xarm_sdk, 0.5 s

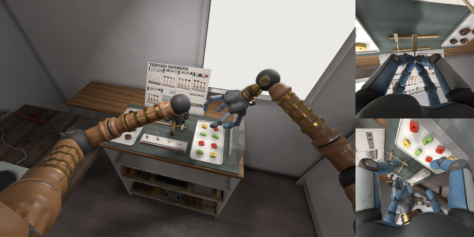R 719 -111 191, 9 54 -84, -95 29 9, 112, tips 0 -66 179, 66 0 179, 0 66 178, -66 0 178. L 766 107 135, 59 17 -78, -59 75 -28, 7, tips 0 14 179, 14 0 179, 1 -13 179, -14 0 179. Base. Head 7 45. Camera 119 9 760, 70 9 -71, 12 -99 0
right.set_servo_cartesian([718.6, -111.0, 191.4, 174.1, 32.5, -110.0])
right.set_gripper_position(486)
right.move_thumb(0.0, -65.5, 178.6)
right.move_index(65.8, 0.0, 178.7)
right.move_middle(0.0, 65.8, 178.4)
right.move_ring(-65.8, 0.0, 178.4)
left.set_servo_cartesian([765.6, 107.2, 134.6, -160.2, 33.4, -130.4])
left.set_gripper_position(33)
left.move_thumb(0.0, 13.9, 178.6)
left.move_index(13.6, -0.1, 178.6)
left.move_middle(0.6, -13.2, 178.7)
left.move_ring(-13.7, 0.3, 178.9)
base.move(0.0, 0.0, 0.0)
head.move(7.0, 44.6)

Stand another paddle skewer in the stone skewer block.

right.set_servo_cartesian([718.5, -110.9, 191.3, 174.2, 32.5, -110.0])
right.set_gripper_position(488)
right.move_thumb(0.0, -65.2, 178.6)
right.move_index(66.1, 0.0, 178.4)
right.move_middle(0.0, 66.1, 178.4)
right.move_ring(-66.1, 0.0, 178.4)
left.set_servo_cartesian([711.1, 113.5, 159.3, -137.0, 44.5, -113.6])
left.set_gripper_position(0)
left.move_thumb(0.0, 12.0, 177.6)
left.move_index(10.4, 1.1, 177.3)
left.move_middle(0.0, -10.4, 177.5)
left.move_ring(-11.5, -1.4, 177.8)
base.move(0.0, 0.1, 0.0)
